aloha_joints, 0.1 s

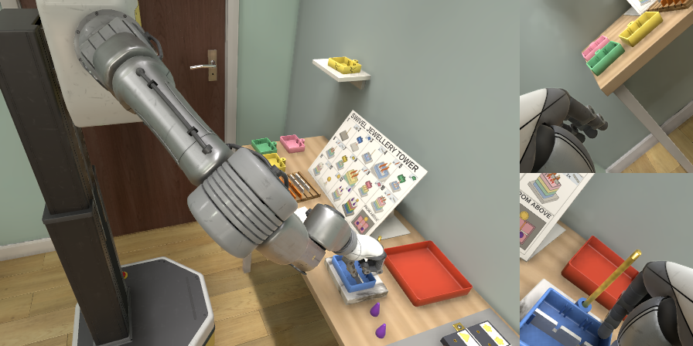R joints 34 79 -86 100 -13 -31 112, 559 -478 875, 13 -6 -99, 99 -9 13, 3, tips 16 36 134, 17 65 135, 7 45 77, -11 44 71. L joints -50 11 -12 134 1 -40 0, 246 309 833, 13 5 -99, -99 5 -13, 104, tips 9 10 133, 25 -112 135, 7 -113 135, -11 -113 131. Torso joints 858. Base. Camera 101 -895 1550, 31 75 -58, 94 -33 6
[-0.870, 0.186, -0.208, 2.337, 0.009, -0.695, 0.005, 1.00, 0.009, 0.010, 0.133, 0.025, -0.112, 0.135, 0.007, -0.113, 0.135, -0.011, -0.113, 0.131, 0.597, 1.386, -1.498, 1.743, -0.220, -0.548, 1.959, 0.03, 0.016, 0.036, 0.134, 0.017, 0.065, 0.135, 0.007, 0.045, 0.077, -0.011, 0.044, 0.071, 0.858, 0.000, 0.000, 0.000]

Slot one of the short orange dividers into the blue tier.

[-0.870, 0.187, -0.208, 2.338, 0.010, -0.696, 0.006, 1.00, 0.009, 0.010, 0.133, 0.025, -0.112, 0.135, 0.007, -0.113, 0.135, -0.011, -0.113, 0.131, 0.619, 1.405, -1.520, 1.885, -0.194, -0.652, 1.916, 0.03, 0.017, 0.036, 0.134, 0.017, 0.065, 0.136, 0.007, 0.046, 0.079, -0.011, 0.044, 0.071, 0.858, 0.000, 0.000, 0.000]
